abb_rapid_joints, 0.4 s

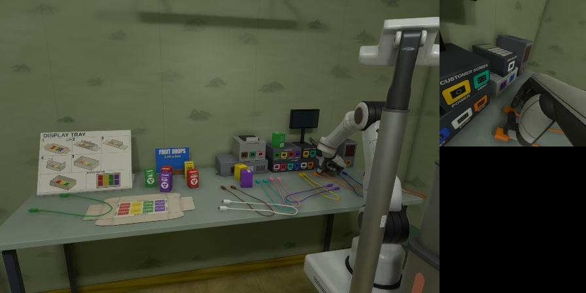R joints 14 21 105 -70 31 111, 726 -230 826, 42 6 -91, 27 -96 6, 2, tips 25 48 154, 26 81 156, 9 62 91, -14 58 81, -30 58 74. Torso joints 344. Base. Camera -563 670 1391, 94 -21 -27, -21 -98 1
MoveAbsJ [13.7,20.6,104.7,-70.0,30.8,111.1], vmax, fine, tool0;
g_MoveTo 1.9;
Set_thumb [25.3,48.0,154.2];
Set_index [25.8,80.8,156.3];
Set_middle [9.2,61.6,91.0];
Set_ring [-13.7,58.2,81.5];
Set_little [-30.5,58.5,73.8];
Set_torso [344.2];
Set_base [0.0,0.0,0.0];

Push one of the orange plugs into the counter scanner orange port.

MoveAbsJ [15.1,21.9,103.4,-69.8,29.9,110.3], vmax, fine, tool0;
g_MoveTo 0.0;
Set_thumb [24.7,54.0,152.0];
Set_index [26.5,76.1,153.6];
Set_middle [9.2,64.1,89.1];
Set_ring [-14.5,60.5,79.7];
Set_little [-30.4,59.0,72.7];
Set_base [0.0,0.2,0.0];
